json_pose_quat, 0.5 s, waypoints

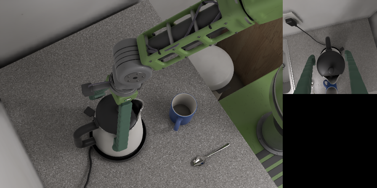R 275 673 194, 2 21 -98, 100 -9 0, 140. Camera -56 811 1299, 30 -22 -93, -51 -86 4
{"arm": {"position": [0.275, 0.673, 0.194], "rotation": [0.070, -0.733, -0.672, -0.078], "gripper": 0.140}}

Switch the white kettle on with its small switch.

{"arm": {"position": [0.334, 0.673, 0.264], "rotation": [0.072, -0.729, -0.677, -0.074]}}
